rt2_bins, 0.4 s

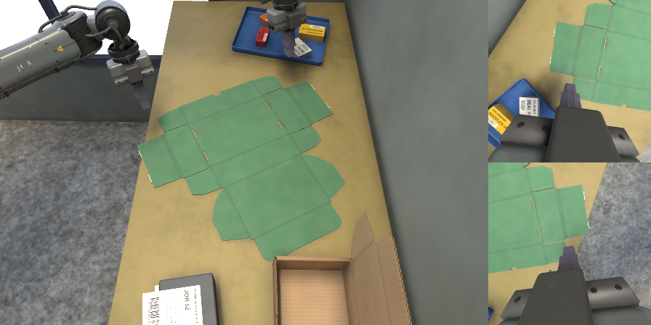R 356 -57 121, 24 -25 -94, -71 -70 0, 0. L 661 240 121, 24 -24 -94, -72 -70 0, 0. Base. Camera 776 -533 800, -16 49 -86, 95 31 0

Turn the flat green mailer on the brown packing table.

0 128 128 109 128 128 128 254 128 128 108 128 128 128 254 128 128 128
